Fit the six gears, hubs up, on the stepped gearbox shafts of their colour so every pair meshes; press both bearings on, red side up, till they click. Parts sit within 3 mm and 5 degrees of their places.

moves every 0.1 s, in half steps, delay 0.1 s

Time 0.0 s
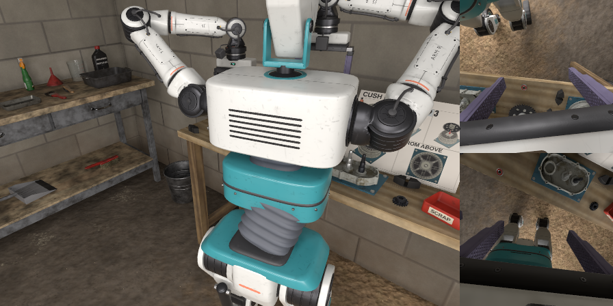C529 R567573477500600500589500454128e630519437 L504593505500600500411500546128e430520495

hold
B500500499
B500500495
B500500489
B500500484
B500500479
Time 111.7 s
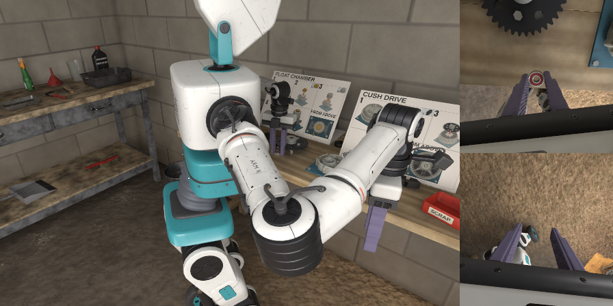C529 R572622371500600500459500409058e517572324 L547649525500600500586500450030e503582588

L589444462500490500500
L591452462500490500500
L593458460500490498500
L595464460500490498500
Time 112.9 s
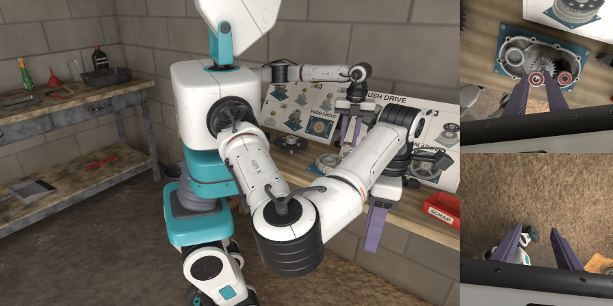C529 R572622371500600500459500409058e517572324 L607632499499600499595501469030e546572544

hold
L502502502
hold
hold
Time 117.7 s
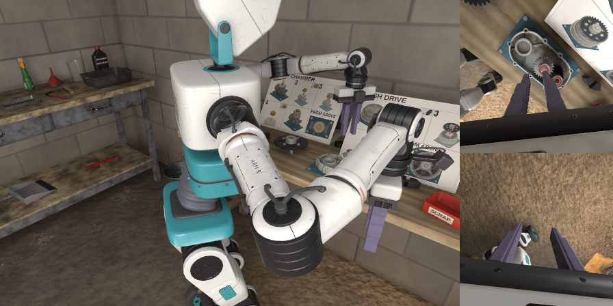C529 R572622371500600500459500409058e517572324 L604618500500600500599500513037e546566545

L500498500500500500535
hold
hold
hold
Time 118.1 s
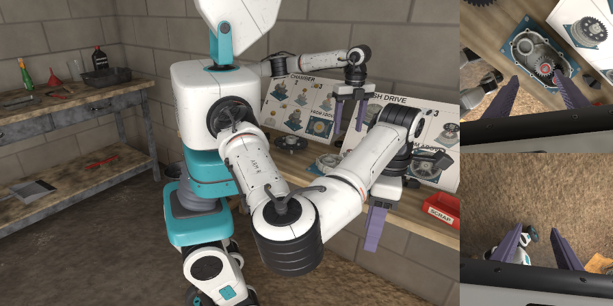C529 R572622371500600500459500409058e517572324 L603617500500600500599500513090e546566546

hold
hold
hold
hold
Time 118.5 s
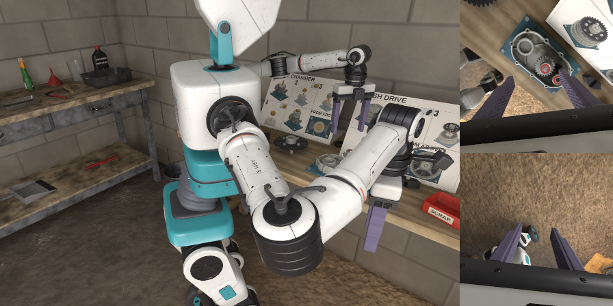C529 R572622371500600500459500409058e517572324 L603617500500600500599500513090e546566546

hold
hold
hold
hold
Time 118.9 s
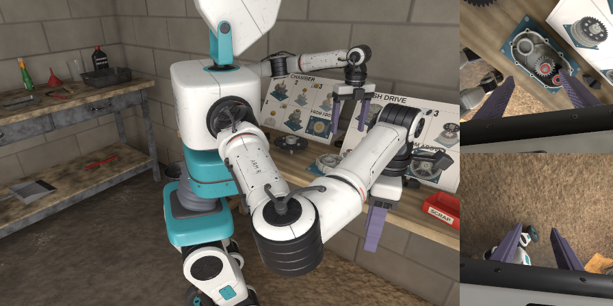C529 R572622371500600500459500409058e517572324 L603617500500600500599500513090e546566546

done
